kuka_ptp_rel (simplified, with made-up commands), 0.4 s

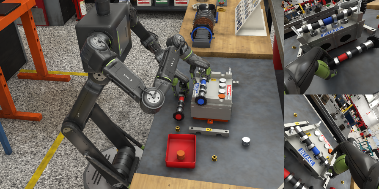R joints 56 22 -58 117 27 -104 48, 473 -56 183, 8 -16 -98, 97 25 4, 26, tips 15 19 124, 15 76 125, 6 44 73, -10 41 62, -21 39 59. L joints 17 37 -57 127 6 -69 75, 363 49 16, 1 -36 -93, -100 1 -2, 18, tips 15 -24 124, 15 -70 126, 7 -44 73, -10 -41 64, -22 -39 58. Torso joints 463. Base. Camera 560 -1371 1026, -23 79 -57, 97 22 -7

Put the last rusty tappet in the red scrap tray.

R: PTP_REL {A1 4.01, A2 -2.50, A3 -4.94, A4 -18.45, A5 -2.41, A6 12.63, A7 -11.47}
R: GRIP(26.3)
R: SET_ring({ring_x 0.1, ring_y -0.2, ring_z 2.5})
L: PTP_REL {A1 -0.07, A2 0.04, A3 -0.01, A4 0.15, A5 -0.10, A6 -0.06, A7 0.04}
L: GRIP(17.5)
